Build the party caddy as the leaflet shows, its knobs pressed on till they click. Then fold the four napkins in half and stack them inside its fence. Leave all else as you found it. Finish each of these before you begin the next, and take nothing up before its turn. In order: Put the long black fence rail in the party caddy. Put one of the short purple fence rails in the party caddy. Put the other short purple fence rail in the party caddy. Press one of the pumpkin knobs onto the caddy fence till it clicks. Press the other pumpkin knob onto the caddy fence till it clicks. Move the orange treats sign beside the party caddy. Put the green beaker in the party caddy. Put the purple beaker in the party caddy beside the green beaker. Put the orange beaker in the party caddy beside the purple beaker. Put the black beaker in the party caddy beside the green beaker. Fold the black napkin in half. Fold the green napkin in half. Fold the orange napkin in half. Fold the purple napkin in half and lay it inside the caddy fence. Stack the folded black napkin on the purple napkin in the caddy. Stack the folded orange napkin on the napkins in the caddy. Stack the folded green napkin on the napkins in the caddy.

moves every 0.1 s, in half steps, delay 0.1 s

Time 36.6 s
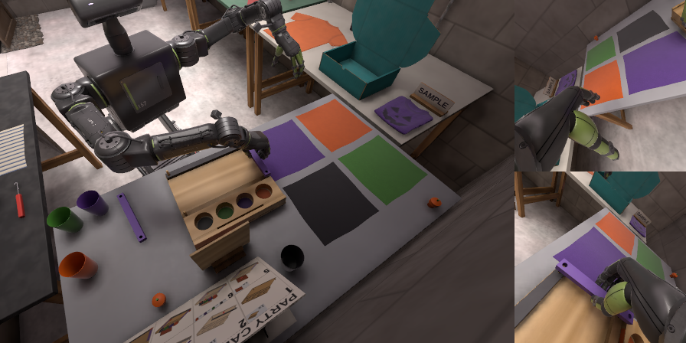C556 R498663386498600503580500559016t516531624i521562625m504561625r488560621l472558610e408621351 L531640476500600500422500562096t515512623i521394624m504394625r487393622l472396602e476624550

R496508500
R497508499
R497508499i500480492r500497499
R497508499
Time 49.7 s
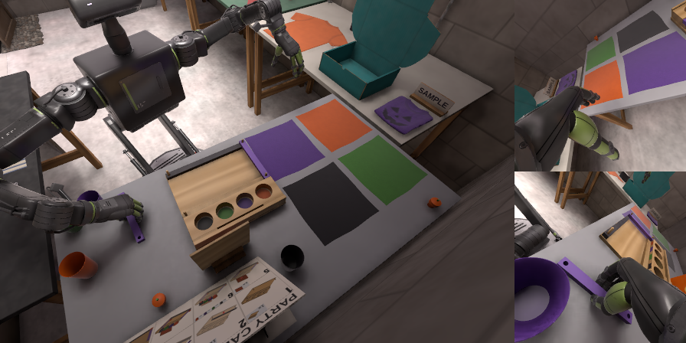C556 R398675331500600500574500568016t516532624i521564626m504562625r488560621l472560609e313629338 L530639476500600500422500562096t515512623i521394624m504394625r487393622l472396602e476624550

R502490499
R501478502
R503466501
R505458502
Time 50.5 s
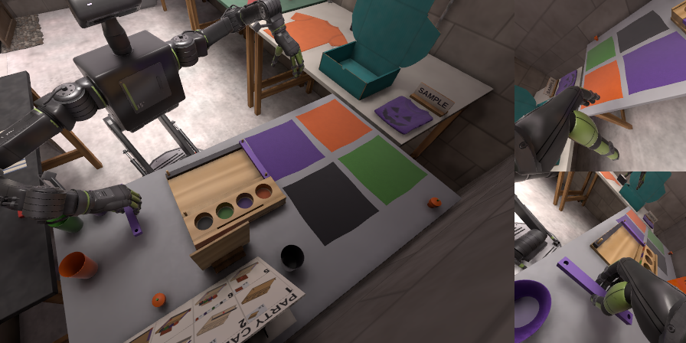C556 R401662333500600500574500568016t517532624i521564626m504562625r488560621l472560609e316627337 L530639476500600500422500562096t515512623i521394624m504394625r487393622l472396602e476624550

R558462529502504499500
R568474532500506500500
R574486534499508498500e556486482
R574496534499508498500e554490483
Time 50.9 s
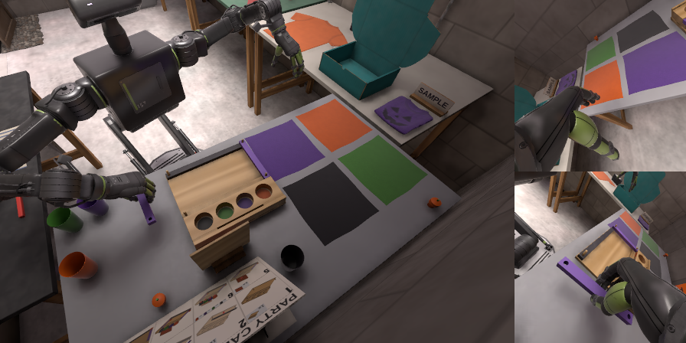C556 R414655339500600500576500565016t517532624i521564626m504562625r488560621l472560609e326626333 L531639476500600500422500562096t515512623i521394624m504394625r487393622l472396602e476624550

R568502532499508498500e553496486
R558510529500506500500
R548514523500506500500
R536514517
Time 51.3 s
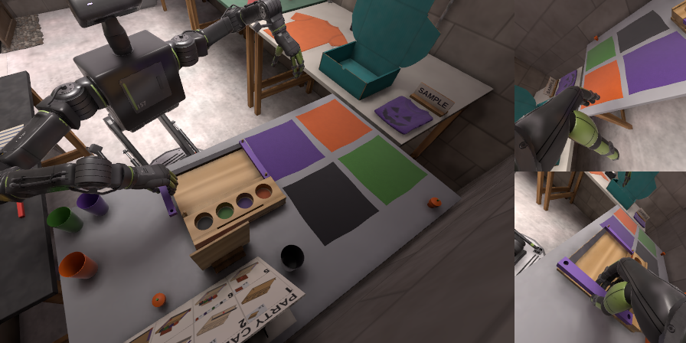C556 R428656346500600500579500561016t517532624i521564626m504562625r488560621l472560609e338624330 L531639476500600500422500562096t515512623i521394624m504394625r487393622l472396602e476624550

R524512512
R513508507
R507506505
hold
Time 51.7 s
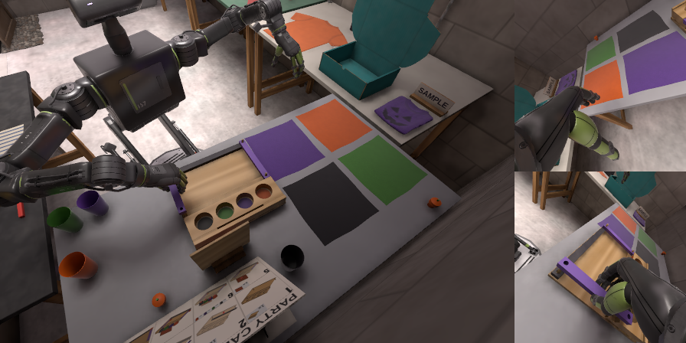C556 R434659348500600500580500560016t517532624i521564626m504562625r488560621l472560609e343625329 L531640476500600500422500562096t515512623i521394624m504394625r487393622l472396602e476624550

Rt500532486m500491496
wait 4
R497498499
hold
hold
hold
R497500499
R497502499502498499500
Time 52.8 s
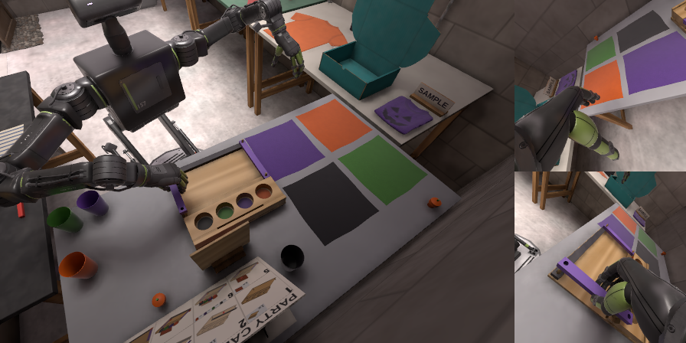C556 R434659349500600500580500560016t516532624i520564626m504562625r488560621l472560609e343625329 L531639476500600500422500562096t515512623i521394624m504394625r487393622l472396602e476624550

R497504499503498501500
R497504499503498501500
R498506501503498501500
R497506499t499531486
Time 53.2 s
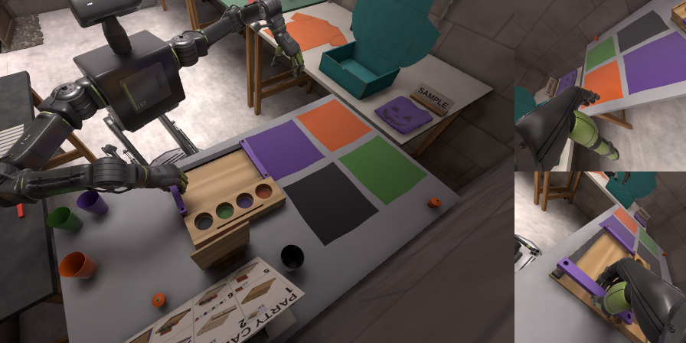C556 R433660349500600501579499561016t516532624i520564626m504562625r488560621l472560609e343626329 L531639476500600500422500562096t515512623i521394624m504394625r487393622l472396602e476624550

R497506499
R497506499
R498506501
R498506501
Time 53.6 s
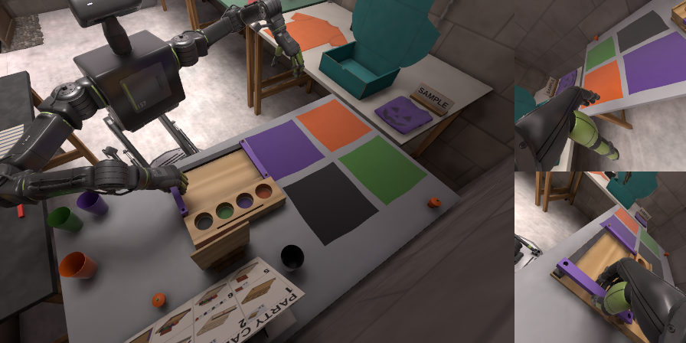C556 R433661349500600502579499562016t516532624i520564626m504562625r488560621l472560609e343627329 L531639476500600500422500562096t515512623i521394624m504394625r487393622l472396602e476624550

R499506498
R499506498
R499508498
R498510501
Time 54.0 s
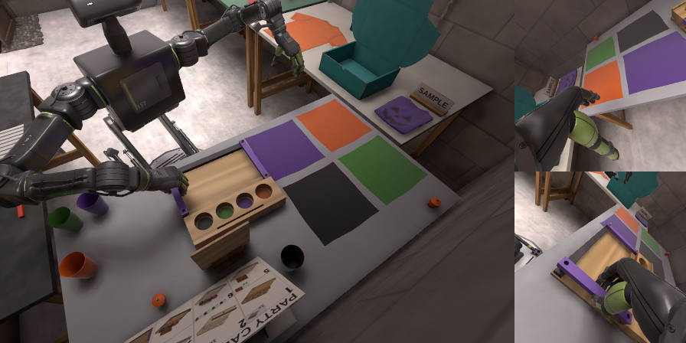C556 R433663349499600502579499562016t516532624i520564626m504562625r488560621l472560609e343627329 L531639476500600500422500562096t515512623i521394624m504394625r487393622l472396602e476624550

R497512499
R497510499
R497510499
R498510501
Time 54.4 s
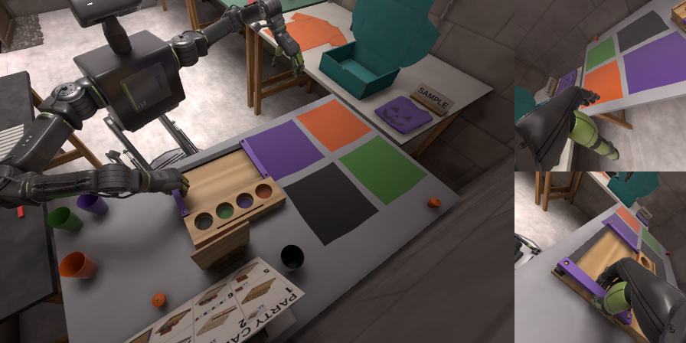C556 R433665349500600502579499561016t516532624i520564626m504562625r488560621l472560609e342628329 L531640476500600500422500562096t515512623i521394624m504394625r487393622l472396602e476624550

R500508500
R499506498
R499506498
R497504499
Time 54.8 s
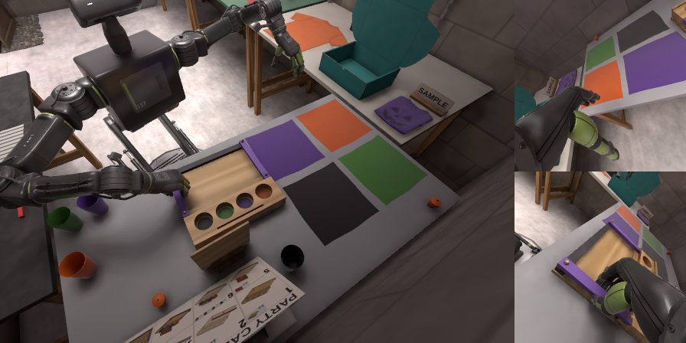C556 R433667349499600502579499562016t516532624i520564626m504562625r488560621l472560609e342629329 L531639476500600500422500562096t515512623i521394624m504394625r487393622l472396602e476624550

R498502501
R498502501
R497502499
R499502498
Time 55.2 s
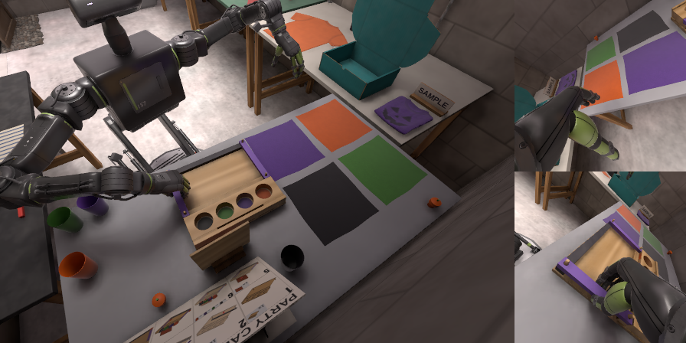C556 R433668349500600502579499561016t516532624i520564626m504562625r488560621l472560609e342629329 L531639476500600500422500562096t515512623i521394624m504394625r487393622l472396602e476624550

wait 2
Rt500527489i500484495
Rt499521493i501489497m500494497
Rt497503500i501506502m500507501r501490491l502495498
Rt498480503i502527502m501525503r502480475l507482486
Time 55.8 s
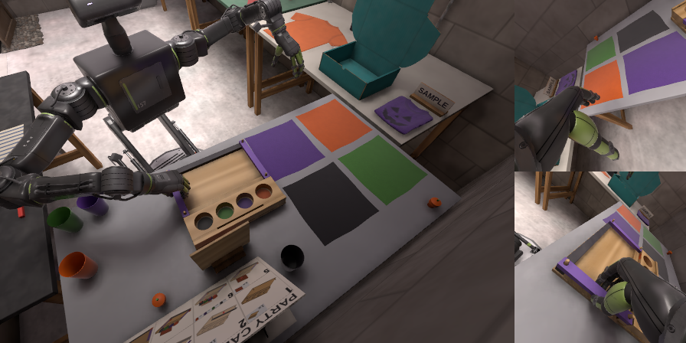C556 R433668349500600502579499561016t516532624i521564626m504562625r488560621l472560609e342629329 L531639476500600500422500562096t515512623i521394624m504394625r487393622l472396602e476624550

Rt498463500i502535500m502537501r502478454l508477466
R496500497m502532500r502483453l504487459
Rt502477497i501518496r501496471l500499469
Rt502487497m501510498r500502489l499503484
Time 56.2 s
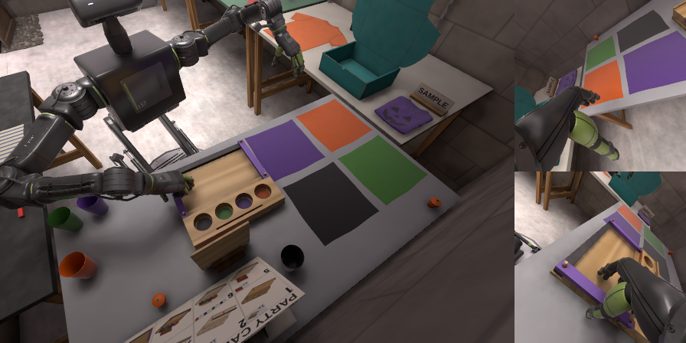C556 R433669349499600502579499562080t514501626i523597627m505596627r490538578l480536576e342630329 L531640476500600500422500562096t515512623i521394624m504394625r487393622l472396602e476624550

Rt501492498r500501496
Rr500501497l500499497
hold
R499494498r500500499
